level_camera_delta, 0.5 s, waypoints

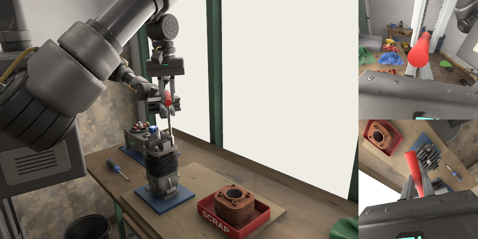R -49 200 790, 0 100 0, -100 0 -4, 19. L -46 243 781, 25 0 -97, -97 0 -25, 10. Base. Camera 565, -2 32 95, 100 6 0

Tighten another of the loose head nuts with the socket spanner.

R500499501500490500481 L499500500500500500514 B500500500
